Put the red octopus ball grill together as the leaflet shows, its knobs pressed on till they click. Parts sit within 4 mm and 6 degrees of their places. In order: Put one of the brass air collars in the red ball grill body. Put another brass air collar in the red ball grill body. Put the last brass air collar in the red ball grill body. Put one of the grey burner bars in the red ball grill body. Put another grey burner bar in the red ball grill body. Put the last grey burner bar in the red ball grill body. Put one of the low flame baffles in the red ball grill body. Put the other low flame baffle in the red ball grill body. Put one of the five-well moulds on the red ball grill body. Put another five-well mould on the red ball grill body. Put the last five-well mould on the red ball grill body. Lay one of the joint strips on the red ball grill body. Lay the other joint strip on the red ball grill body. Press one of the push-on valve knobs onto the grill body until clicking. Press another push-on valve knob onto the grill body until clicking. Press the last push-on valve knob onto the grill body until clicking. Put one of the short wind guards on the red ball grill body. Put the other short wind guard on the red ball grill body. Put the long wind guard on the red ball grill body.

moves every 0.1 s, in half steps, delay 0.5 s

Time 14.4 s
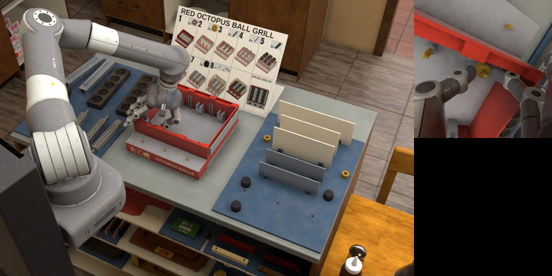C547 R453815561474596499404474507022t500477675i530599675m500522678r470599675e386705536

Ri500509493r500508493
hold
R503486499498502499500r500503497
R508456498498506499500
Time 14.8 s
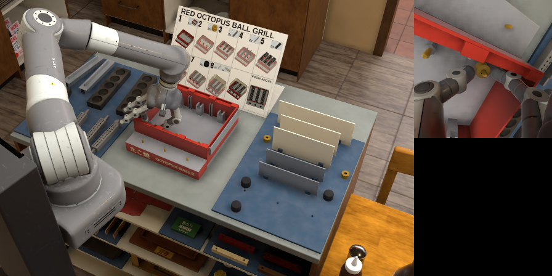C547 R453815561474596499404474507025t500475675i530615665m500524678r470616664e386705536

R524434490498514499500r500501499e503470495
R549430481495530497500e504502502
R567442478493542496500t500498500m500502500e509542512
R576462478493548496500e517572519
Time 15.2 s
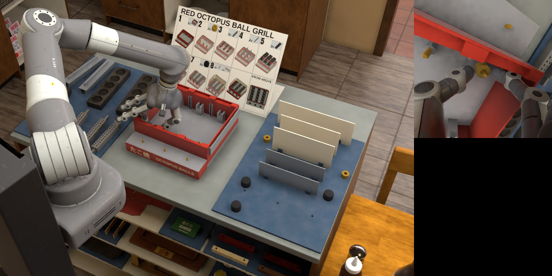C547 R453815561474596499404474507027t500474676i530624657m500524678r470623658e386705536

R579476477496550495500m500502500e531602522
R577486476495548497500
R575492475495550497500e549632511
R578494475497550496500e563644503
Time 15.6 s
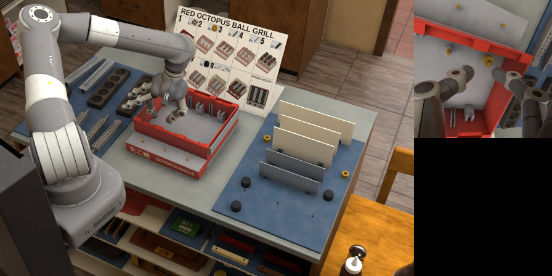C547 R460801559476597500406476524027t500474676i530624657m500524678r470624657e386702535

R588496473499556497500e586634493
R589496471498556499500e595610486
R558500482500534500500e561564488
R519502495500512500500
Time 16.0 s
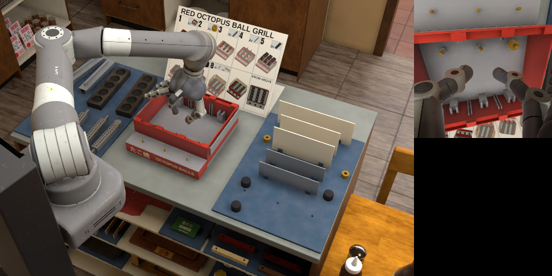C547 R477795554480598505421481558031t500472676i530624657m500526678r470624657e392720539

hold
hold
hold
hold
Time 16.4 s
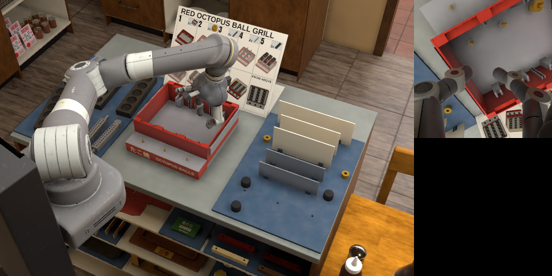C547 R496794548485598510450484585031t500472676i530624657m500526678r470624657e411751538

R501498498503496499500
R519490495505480496500
R539484487508464493500
R553486483512450491500
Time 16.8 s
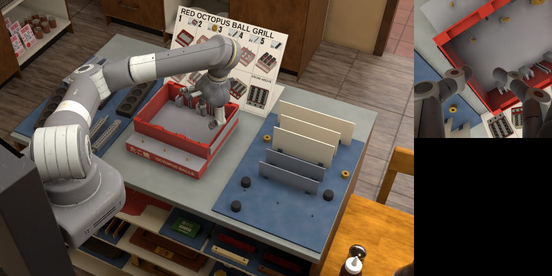C547 R496794548485598510451484586031t500472676i530624657m500526678r470624657e411751538

R561492481511440488500
R563496480512438486500
R563498480513438484500
R563500478511438483500
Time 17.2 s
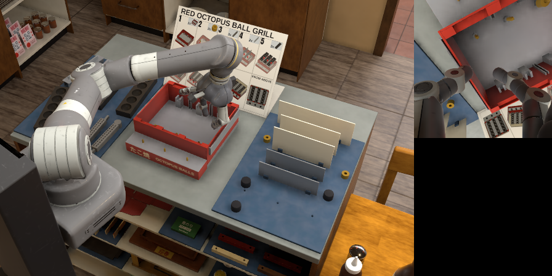C547 R499792547486598511442483580031t500472676i530624657m500526678r470624657e412750538

R562500479510438482500
R563500480510438482500
R563500480510438482500e548484492
R563498480511438481500
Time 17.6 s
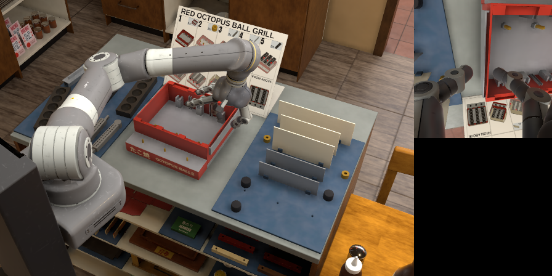C547 R513791543489598515411483543031t500472676i530624657m500526678r470624657e423742540

R562500479509438480500
R561500481509440480500
R563500482507440479500
R563500480505438478500e548486483
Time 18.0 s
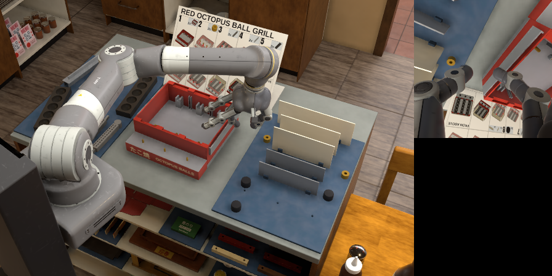C547 R529791539493598519401495488031t500472676i530624657m500526678r470624657e437735539

R563500478505438478500e550490480
R562500479505440478500
R563500480505440478500
R563500480505440478500
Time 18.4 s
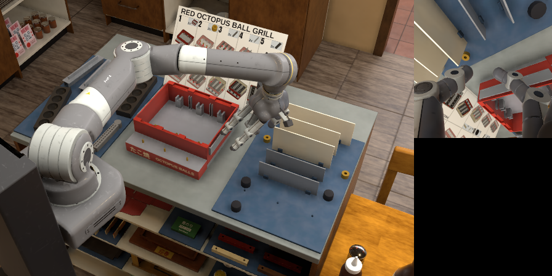C547 R541791535496597522415509448031t500472676i530624657m500526678r470624657e445730537

R562500479505440475500e549488474
R562500479503440474500e545496472
R561500481502440476500e548496467
R563498480503440474500e550492464
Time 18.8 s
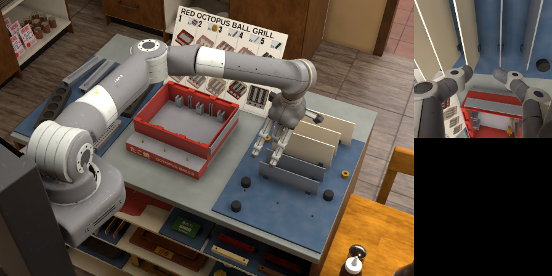C547 R558791530501597526458524413031t500472676i530624657m500526678r470624657e460725530

R563500480501440473500e545492463
R562500479501442473500e547496460
R563500480501442473500e545496456
R563504480499442472500e547498453
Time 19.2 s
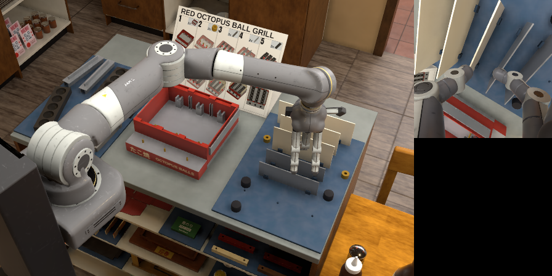C547 R572791526504595530508529405031t500472676i530624657m500526678r470624657e472722523

R561504481499442472500e540502453
R561506481499442470500e543508451
R561514481499444470500e544510445
R545530484499456477500e535518453
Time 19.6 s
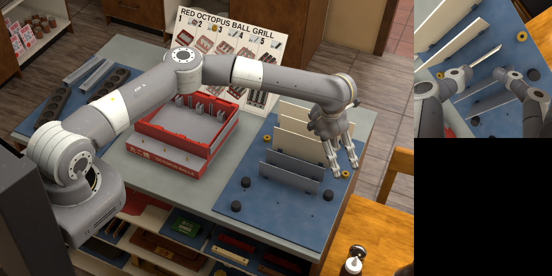C547 R585791522508594533550525417031t500472676i530624657m500526678r470624657e481721516

R531534490500472484500e523520467
R514522496500488491500e509514487
hold
R499502502500500500500
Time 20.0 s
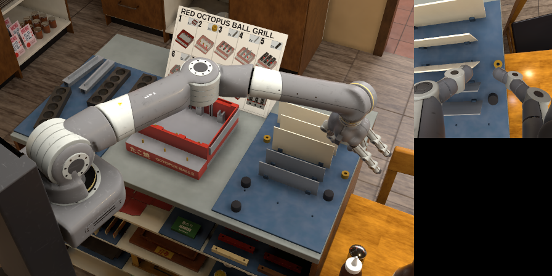C547 R599792518512592537586509449031t500472676i530624657m500526678r470624657e492721504

R499500502
hold
hold
Re500486500
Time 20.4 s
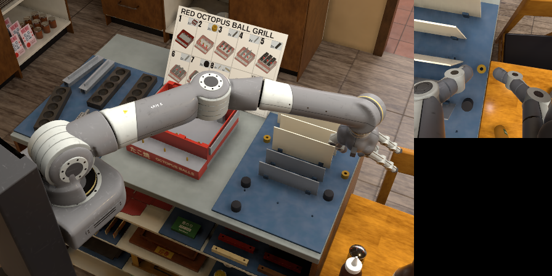C547 R605797516514591539594500466031t500472676i530624657m500526678r470624657e498725496

Re501470498
hold
hold
hold
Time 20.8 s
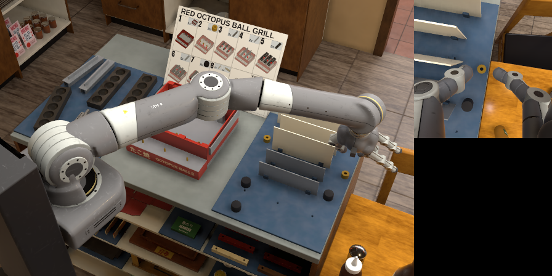C547 R605797516513591539594500467031t500472676i530624657m500526678r470624657e498725495

hold
hold
hold
hold
hold
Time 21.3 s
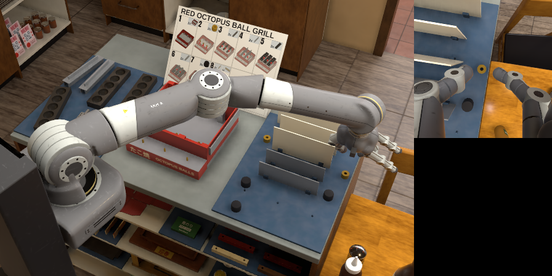C547 R605797516514591539594500467031t500472676i530624657m500526678r470624657e498723495

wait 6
Re518384446
Re544322358
Re542354359
Re532376372
Re523382385
Re518408398
Re513430414
